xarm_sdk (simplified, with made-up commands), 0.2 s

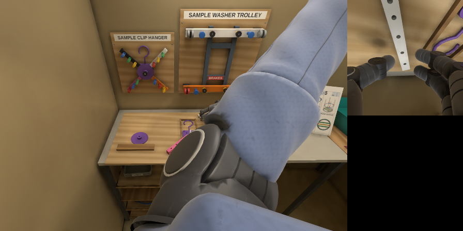R 169 -947 892, 45 -32 -83, 79 58 21, 32, tips 0 -28 177, 15 25 178, -15 26 179. Base. Head -70 37. Camera 93 -105 1550, 27 -74 -62, -94 -34 0
arm.set_servo_cartesian([169.5, -946.6, 892.0, 165.8, 31.0, 118.8])
arm.set_gripper_position(176)
arm.move_thumb(0.0, -28.2, 176.7)
arm.move_index(15.2, 25.5, 178.1)
arm.move_middle(-15.2, 26.3, 178.7)
base.move(0.0, 0.0, 0.0)
head.move(-69.9, 37.2)

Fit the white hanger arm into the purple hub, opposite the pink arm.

arm.set_servo_cartesian([165.9, -941.0, 896.4, 170.8, 17.0, 135.9])
arm.set_gripper_position(172)
arm.move_thumb(0.0, -27.1, 176.2)
arm.move_index(15.2, 25.7, 178.2)
arm.move_middle(-15.2, 26.3, 177.7)
head.move(-69.8, 37.3)
